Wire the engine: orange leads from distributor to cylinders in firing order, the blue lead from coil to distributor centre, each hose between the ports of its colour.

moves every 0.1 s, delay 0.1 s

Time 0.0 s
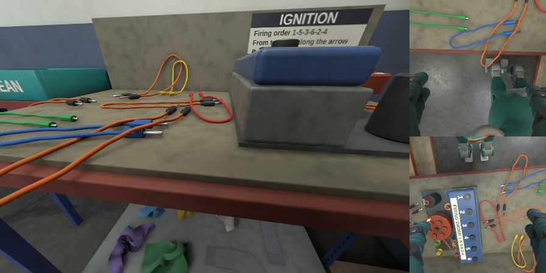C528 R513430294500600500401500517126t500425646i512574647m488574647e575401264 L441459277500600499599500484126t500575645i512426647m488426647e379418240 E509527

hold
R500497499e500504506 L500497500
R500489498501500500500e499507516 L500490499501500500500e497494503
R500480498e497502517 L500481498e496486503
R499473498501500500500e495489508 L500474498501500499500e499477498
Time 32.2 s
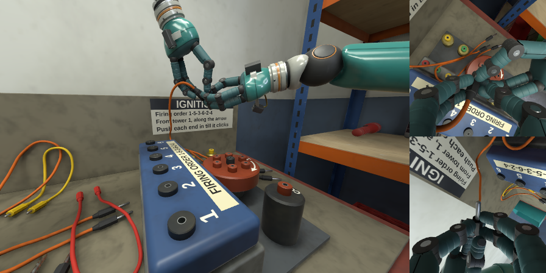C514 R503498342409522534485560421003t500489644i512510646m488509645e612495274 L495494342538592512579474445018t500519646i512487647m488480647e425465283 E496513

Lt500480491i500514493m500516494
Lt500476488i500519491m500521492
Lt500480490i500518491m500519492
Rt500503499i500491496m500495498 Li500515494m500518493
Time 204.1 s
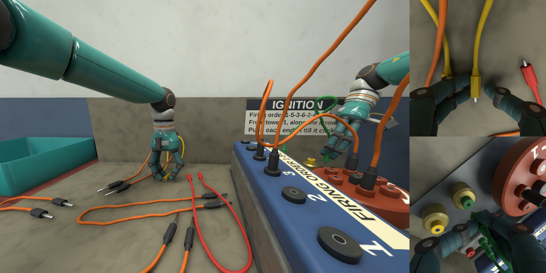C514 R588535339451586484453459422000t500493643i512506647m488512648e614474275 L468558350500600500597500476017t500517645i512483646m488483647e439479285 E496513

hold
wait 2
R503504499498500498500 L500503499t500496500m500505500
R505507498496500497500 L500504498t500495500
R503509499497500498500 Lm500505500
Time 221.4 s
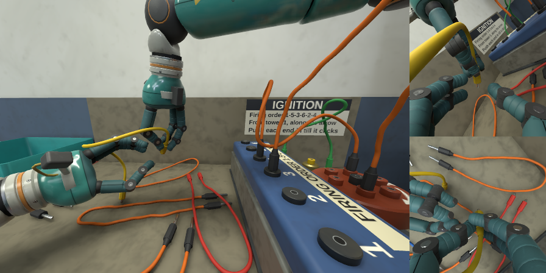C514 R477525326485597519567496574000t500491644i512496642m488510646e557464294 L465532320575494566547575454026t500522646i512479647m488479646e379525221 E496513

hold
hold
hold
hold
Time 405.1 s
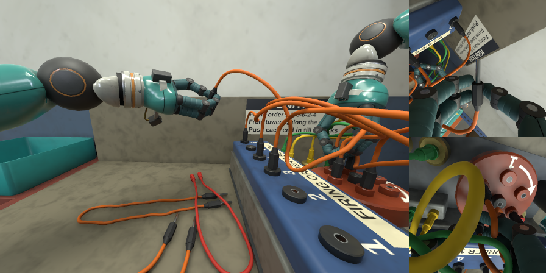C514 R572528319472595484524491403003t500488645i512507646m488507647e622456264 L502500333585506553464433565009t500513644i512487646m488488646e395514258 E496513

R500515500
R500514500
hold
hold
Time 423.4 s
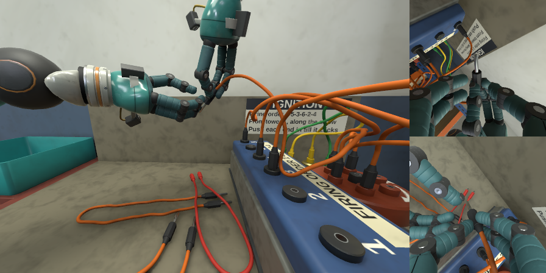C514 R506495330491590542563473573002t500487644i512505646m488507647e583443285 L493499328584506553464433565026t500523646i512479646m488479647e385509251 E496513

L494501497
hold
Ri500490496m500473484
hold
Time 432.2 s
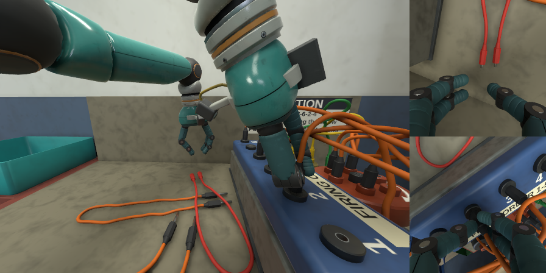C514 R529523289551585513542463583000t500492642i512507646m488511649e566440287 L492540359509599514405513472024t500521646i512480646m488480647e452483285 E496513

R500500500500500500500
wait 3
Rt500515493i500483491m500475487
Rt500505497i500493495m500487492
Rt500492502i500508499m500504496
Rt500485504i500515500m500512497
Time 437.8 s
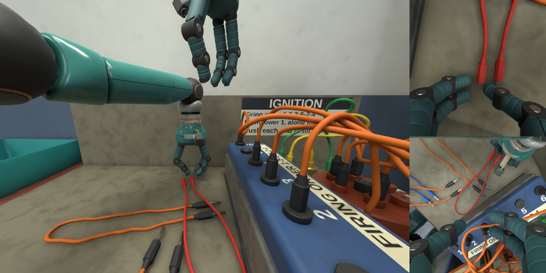C514 R504491308500600500559500581030t500476646i512523646m488523646e575435284 L489554348500600500405500469014t500515644i512483646m488485646e450491284 E496513

L503507500500502500500
L506503499500503500500
L508502498500504500500
L508502497500505500500
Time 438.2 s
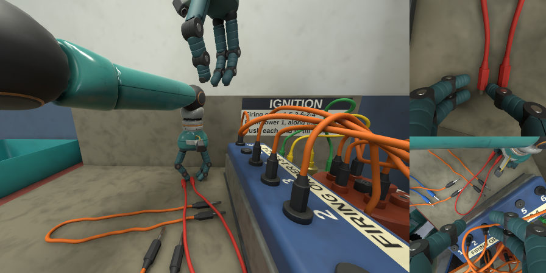C514 R504491308500600500559500581030t500476646i512523646m488523646e575435284 L490558348499600500404499471020t500520645i512482647m488483647e454492283 E496513

L505502496500504500500
L502503495500503500500i500499500m500499500
L499504497500502500500i500498500
Lm500498500
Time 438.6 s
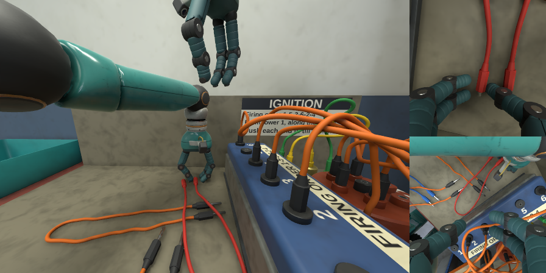C514 R504491308500600500559500581030t500476646i512523646m488523646e575435284 L492558347500600500403500477019t500519645i512483646m488483646e454493283 E496513

L498504499
hold
hold
L499502498i500498501
L499500497t500501501m500498501
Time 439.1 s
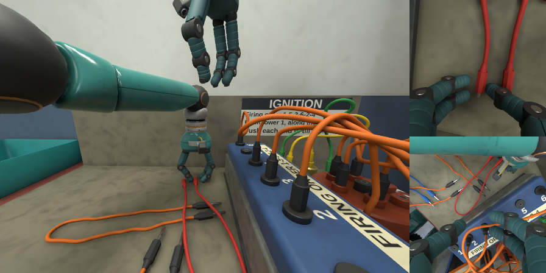C514 R504491308500600500559500581030t500476646i512523646m488523646e575435284 L492558346500600500402500478019t500518645i512482646m488482646e453493283 E496513

L499500496500502500500
L499501496500503500500m500499501
L499503498500503500500
L499505499
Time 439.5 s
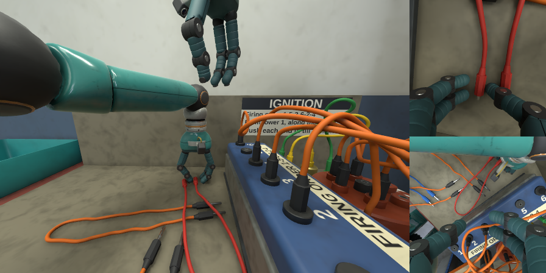C514 R504491308500600500559500581030t500476646i512523646m488523646e575435284 L492558345500600500402500480021t500519646i512481647m488481647e451494283 E496513

Li500500501
hold
Li500501500
Lm500500501
Lt500495500i500505500m500504500
L499505500t500494500m500506500
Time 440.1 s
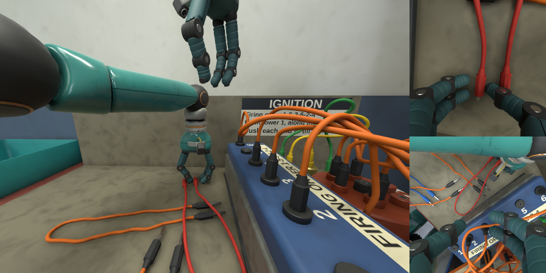C514 R504491308500600500559500581030t500476646i512523646m488523646e575435284 L492558345500600501402500482020t500519646i512481647m488482647e451494283 E496513

Li500505500
Lt500494500i500506500m500506500
L500506501t500494500i500506500m500506500
Lt500493500i500506500m500506500
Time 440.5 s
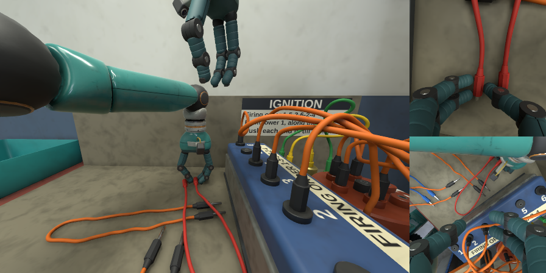C514 R504491308500600500559500581030t500476646i512523646m488523646e575435284 L492558345499600500402499482012t500516646i512487647m488486647e451494283 E496513

Lt500497499i500502499m500502499
Lt500493497i500504498m500504498
Lt500489494i500507496m500507496
Lt500487494i500508496m500509496
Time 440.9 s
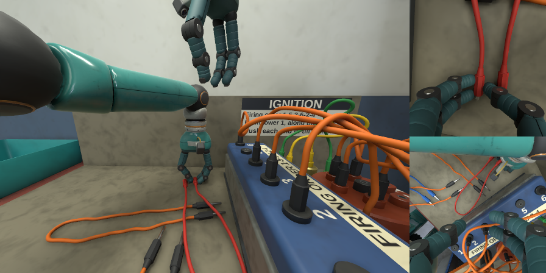C514 R504491308500600500559500581030t500476646i512523646m488523646e575435284 L491558345499600500402499482010t500516646i512489647m488488647e451494284 E496513

Lm500508497
L500505500
hold
hold
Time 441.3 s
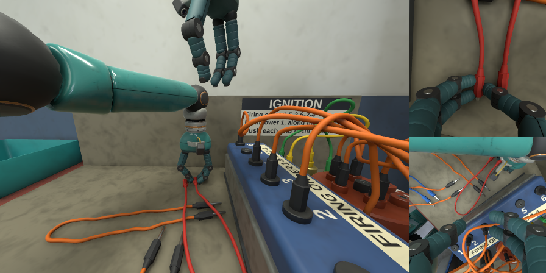C514 R504491308500600500559500581030t500476646i512523646m488523646e575435284 L492558345499600500402499482008t500514645i512490646m488489646e451494283 E496513

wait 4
L500500501500500500500
hold
hold
hold
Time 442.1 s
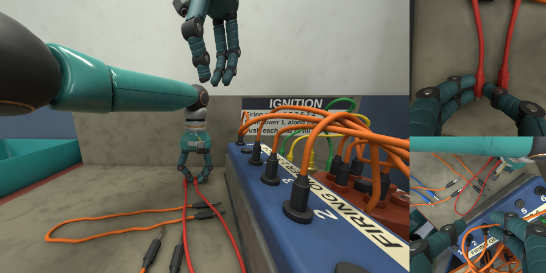C514 R504491308500600500559500581030t500476646i512523646m488523646e575435284 L492558345499600500402499482008t500514645i512489646m488489646e451494283 E496513

hold
hold
L500502499t500494498i500504499m500504499
L500504499t500501500i500501500m500501500
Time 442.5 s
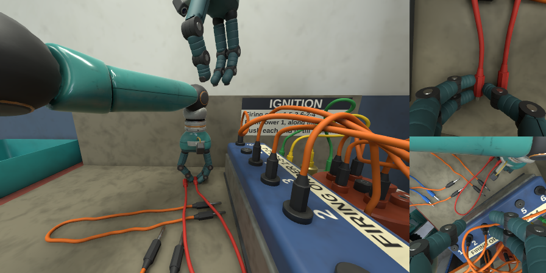C514 R504491308500600500559500581030t500476646i512523646m488523646e575435284 L492558345499600501402499482008t500514645i512489646m488489647e451494283 E496513

L500505499499500499500t500502500i500498500m500498500
Lt500503500i500497500m500497500
hold
hold
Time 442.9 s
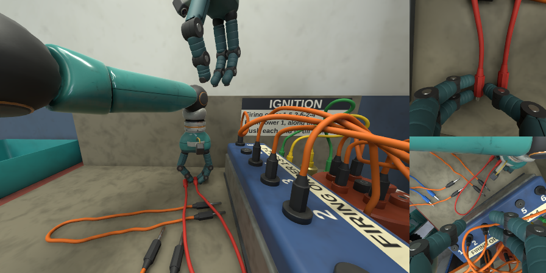C514 R504491308500600500559500581030t500476646i512523646m488523646e575435284 L492558345500600500402500482011t500516645i512488646m488488646e451494283 E496513

Lm500497501
L500504499
L500505499500499499500t500503501i500498500m500497501
L500506499500499496500i500497500m500496501
L499507499500500495500t500503501
L499508499i500499500
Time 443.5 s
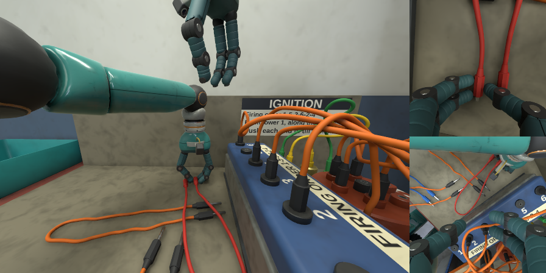C514 R504491308500600500559500581030t500476646i512523646m488523646e575435284 L492558345502600501402502481013t500516644i512486646m488486646e449494283 E496513

Lt500504502i500501500
Lt500503502i500499501
Lt500500501i500501500m500502500
Lt500496499i500504499m500505498
Lt500493498i500507498m500507498
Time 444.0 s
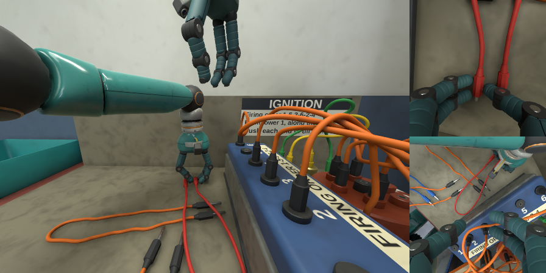C514 R504491308500600500559500581030t500476646i512523646m488523646e575435284 L491558346504600501402504481014t500516644i512485646m488485646e448495283 E496513

L501508499t500494498i500505498
Lt500496499i500503499m500504499
R501499502 Lt500497500i500502499m500503499
Li500501500m500502500
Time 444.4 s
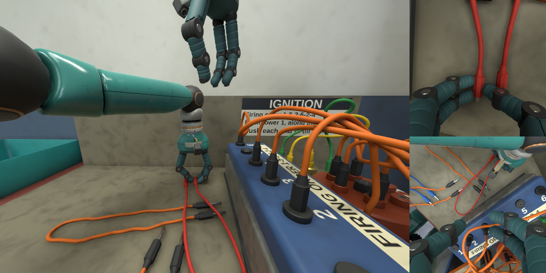C514 R504491308500600500559500581030t500476646i512523646m488523646e575435284 L491558345504600501402504481009t500514643i512488645m488488646e447495283 E496513

Lt500498501
Lm500501500
Lt500499501i500501500
Lt500499500
Lt500495499i500504499m500504499
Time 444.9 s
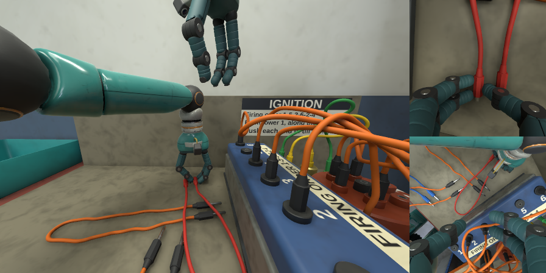C514 R505491309500600500559500581030t500476646i512523646m488523646e575435284 L491558345504600501402504481010t500514644i512487646m488487646e447495283 E496513

L501508499t500493498i500506498m500506498
hold
Lm500506498
Lt500493498
hold
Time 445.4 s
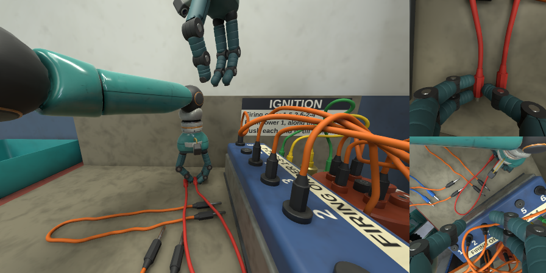C514 R505491309500600500559500581030t500476646i512523646m488523646e575435284 L491558345504600501402504481009t500514643i512488646m488488646e447495283 E496513

hold
L501505499
L501503499
L501499499
R500500500 L502495499
L501489498
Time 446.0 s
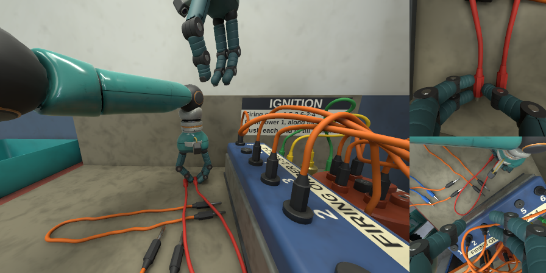C514 R505491309500600500559500581030t500476646i512523646m488523646e575435284 L491558345505600501402505481008t500514644i512488646m488488646e447495283 E496513

L500485497
L500490498
hold
L500501500
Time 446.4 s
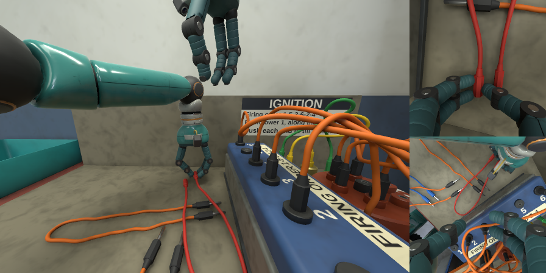C514 R505491308500600500559500581030t500476646i512523646m488523646e575435284 L492553344505600501402505481008t500514644i512488646m488488646e445493284 E496513

Lt500492497i500506498m500507498
hold
hold
R500502500
R500502499
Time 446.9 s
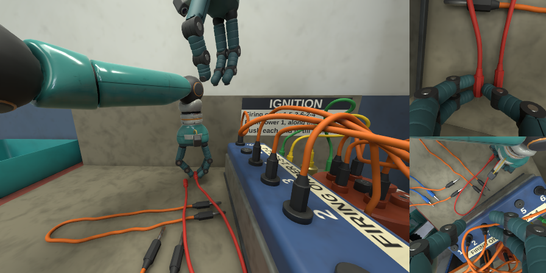C514 R505491308500600500559500581030t500476646i512523646m488523646e575435284 L491553344505600501402505481008t500513644i512488646m488488646e445493284 E496513

hold
hold
hold
Rt500503499i500499500m500499500 L499493498
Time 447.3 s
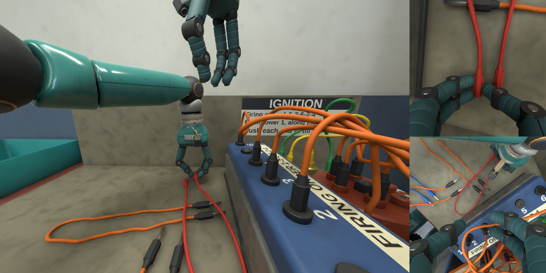C514 R505491308500600500559500581030t500476646i512523646m488523646e575435284 L492553344505600501402505481008t500513644i512488646m488488646e445493284 E496513

Rt500507498i500495499m500495499 L498485495501499499500
Rt500503499i500498500m500498500 L496478493504493493500
R499501501500501500500t500499500m500499500 L493476490506486485500
R496502505501504502500t500497501i500501501m500501501 L491475488508481477500
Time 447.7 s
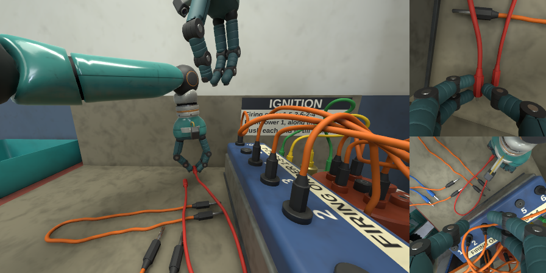C514 R505491308500600500559500581023t500480644i512520646m488520646e575435284 L491546342511599505404512475008t500513644i512488646m488488646e438493284 E496513

R493504510502509503500 L491477487508478472500e436524477
R490507518502516506500m500501500 L493480488506477469500
R487509526503522509500 L494482489504478467500
R484512533503528512500 L494484489502480466500
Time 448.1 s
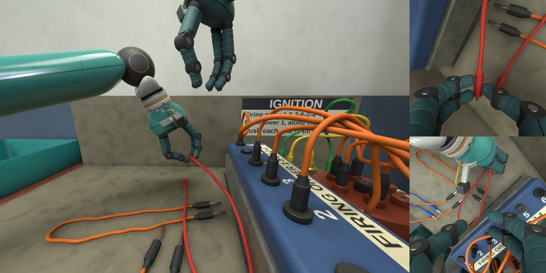C514 R501493314493600503572503569027t500477645i512521647m488521647e575436285 L488536337546585525430552451008t500514644i512488646m488488646e412503275 E496513

R481513536503531514500 L494484489500482465500
R483512534502529514500 L494484489499484464500
R486510528501524512500 L495485490497486463500
R490507520500517509500 L495485490496489462500
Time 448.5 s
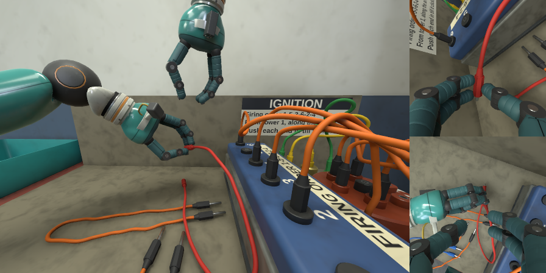C514 R493498329478597513593517534027t500477645i512521647m488521646e573441287 L486529333573553542479576439008t500514644i512489646m488488646e399519257 E496513

R493504513500510506500 L496486490495492463500
R497502507501505503500 L496488491496494467500
L497490494496496472500
L498493496497498479500
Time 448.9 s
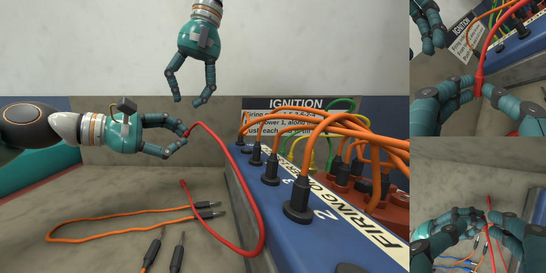C514 R491500334473595517595524521027t500477645i512521647m488521646e572443288 L485522329586515549526571434008t500514644i512489646m488488646e400536240 E496513

L499495497498500487500
L499498499499500494500
hold
hold
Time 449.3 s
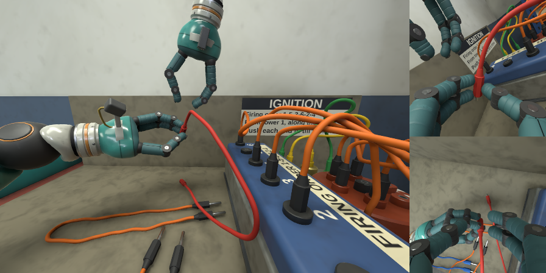C514 R491500334473595517595524521027t500477645i512521647m488521646e572443288 L484520328586502550538563433008t500514644i512489646m488488646e404542234 E496513

hold
hold
hold
hold
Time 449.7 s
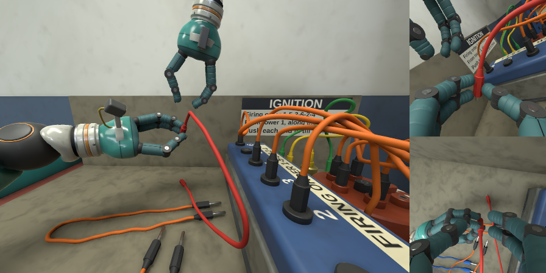C514 R491500334473595517595524521027t500477645i512521647m488521646e572443288 L484520328586502550538564433008t500514644i512489646m488488646e404542234 E496513

hold
hold
R499506495500499500500
R499512491501498499500e502498499
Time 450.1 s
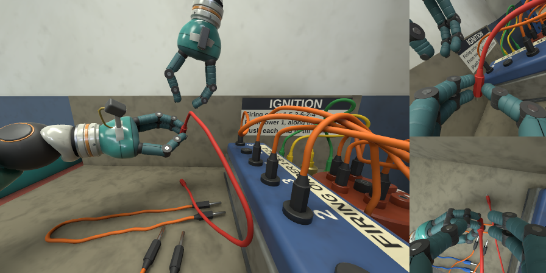C514 R491500334472595517595524521027t500477645i512521647m488521646e572443288 L484520328586502550538564433008t500514644i512489646m488488646e404542234 E496513

R499519487503497498500
R499523484504497497500
R498524486503497497500
R497521491502497498500
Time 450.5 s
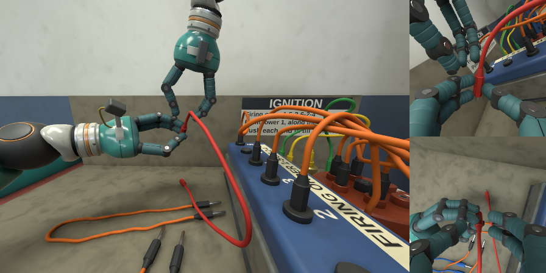C514 R490508328475595520595519526027t500477645i512521647m488521646e574443288 L484520328586502550538564433008t500514644i512489646m488488646e404542235 E496513

R497517497 L500500500
R497513501
hold
hold
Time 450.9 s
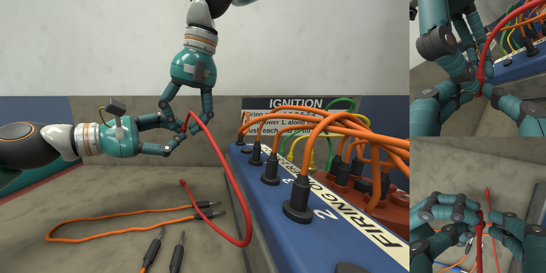C514 R489515327476595520594518528027t500477645i512521647m488521646e572446289 L484520328586502550538564433008t500514644i512489646m488488646e404542234 E496513

R500500500
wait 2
Lt500491496i500505498
Rt500505500i500494500m500495500
R501500500
Ri500494499
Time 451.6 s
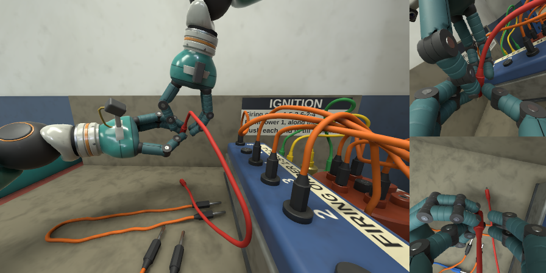C514 R489515327476595520594518528026t500478645i512521647m488521646e572446289 L484520328586502550538564433008t500514644i512489646m488488646e404542234 E496513

Rt500505500i500494499m500495500
Rt500505500i500494500m500495500
Rt500505500
Rt500505500i500495500m500495500
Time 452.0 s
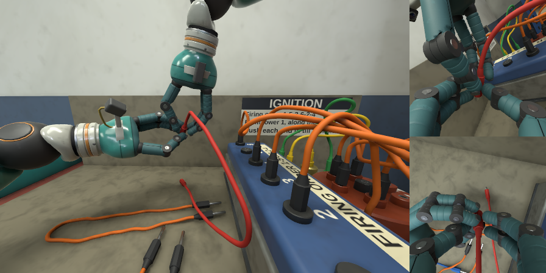C514 R489515327476595520594518528014t500483646i512513646m488515647e572446289 L484520328586502550538564433008t500514644i512489646m488488646e404542235 E496513

Rt500506500i500494500m500495500
Rt500506499m500495500
Rt500501499i500498499m500495500
Rt500511495i500492496m500494497
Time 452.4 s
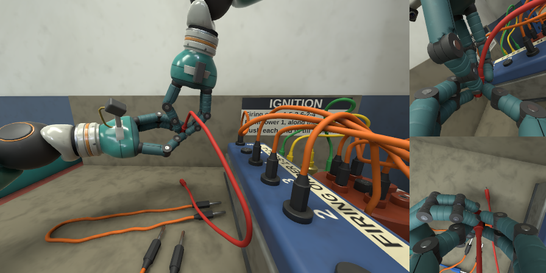C514 R489515327476595520594518528007t500486647i512510648m488511647e572446289 L484520328586502550538564433008t500514644i512489646m488488646e404542235 E496513

Rt500520490i500485492m500487493
Rt500527485i500479489m500482490
Ri500480490
R500499500 Lt500492498i500504499
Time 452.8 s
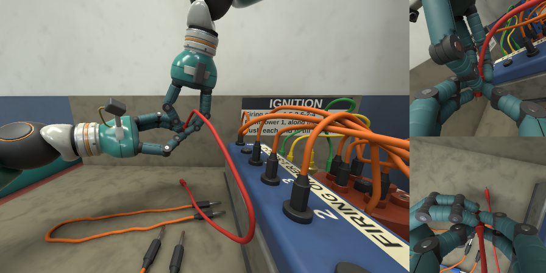C514 R489515327476595520594518528002t500490645i512509647m488508646e572446289 L484520328586502550538564433008t500513644i512489646m488488646e404542235 E496513

Rt500523488 Lt500492497i500505498
Rt500522488i500479490 Li500506498m500507497
Lt500491496i500507497m500508497
hold
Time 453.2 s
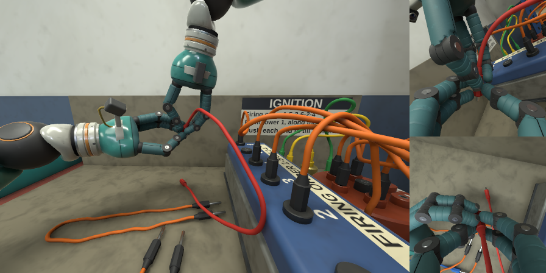C514 R489515327476595520594518528001t500491644i512510647m488507645e572446289 L484520328586502550538564433007t500513644i512488646m488488646e404542235 E496513

R500498500
hold
hold
hold
Lt500496499i500504499m500504499
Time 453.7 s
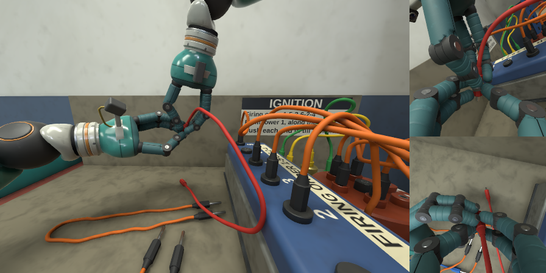C514 R489515327476595520594518528001t500491644i512510647m488507645e572446289 L484520328586502550538564433007t500512644i512487646m488488646e404542235 E496513

Lt500500501i500501500m500501500
Lt500502500i500499500m500499500
Lt500503500i500497500m500497500
Lt500504499i500496499m500496499
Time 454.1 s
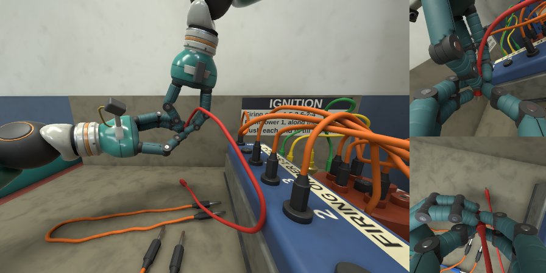C514 R489515327476595521594518528001t500491644i512510647m488507645e572446289 L484520328586502550538564433009t500514645i512487647m488487647e404542235 E496513

Lt500507500i500494500m500493500
Lt500505501i500494500
Lt500504501i500495500
Lt500502501i500498500
